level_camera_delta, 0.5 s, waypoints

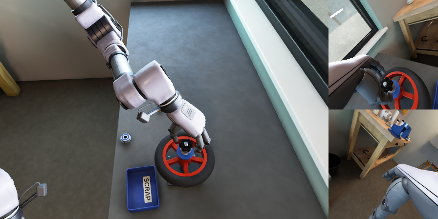R -322 654 66, 0 100 0, 34 0 -94, 96, tips 15 -12 123, 26 105 124, 5 106 125, -16 106 122, -40 102 103. L 57 551 324, 0 100 -1, -91 0 42, 51, tips 15 -14 124, 24 -81 126, 5 -80 125, -11 -40 66, -27 -37 60. Base. Camera 735, -1 77 63, 100 1 0

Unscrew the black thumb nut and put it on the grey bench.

R500500500 L500504501500506500498t500498500i500502500m500502500r500500500l500500501 B500500500
